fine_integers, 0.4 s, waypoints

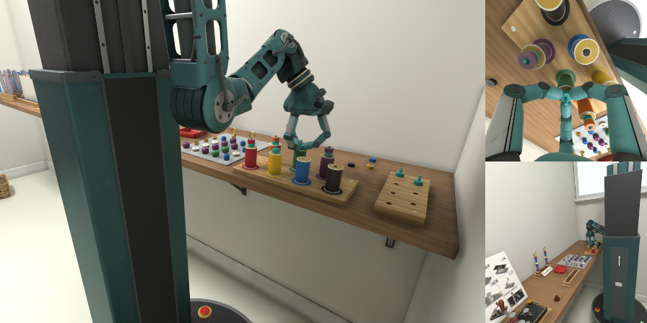R 163 296 71, 0 0 -100, -94 -34 0, 13, tips 0 -15 136, 13 7 136, -12 7 136. Base. Camera 373 -322 278, -49 80 -36, 85 53 3
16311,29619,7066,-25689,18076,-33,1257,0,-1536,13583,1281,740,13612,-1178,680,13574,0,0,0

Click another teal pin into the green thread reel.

16328,29653,6850,-25692,18078,-35,0,0,-1485,13521,1183,691,13556,-1129,631,13525,-4,0,2
